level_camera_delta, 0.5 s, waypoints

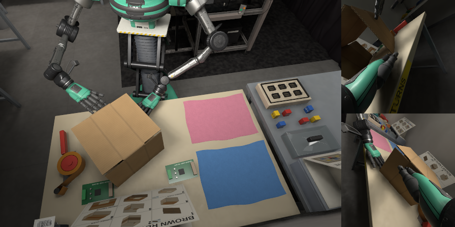R -386 798 529, 18 98 -11, 85 -21 -48, 28, tips 56 104 74, 27 143 97, 4 151 105, -18 145 98, -39 120 88. L -139 949 573, -18 96 -22, 64 28 71, 29, tips 56 -104 74, 27 -143 97, 4 -153 102, -17 -145 97, -40 -121 88. Base. Camera 1711, 0 86 51, 100 0 0

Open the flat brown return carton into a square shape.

R484504518500499501501t500500500i501499500m500502498r500500499l500502496 L502506502502500498486t500501500i499500500m500511511r499500501l500498497 B500500500
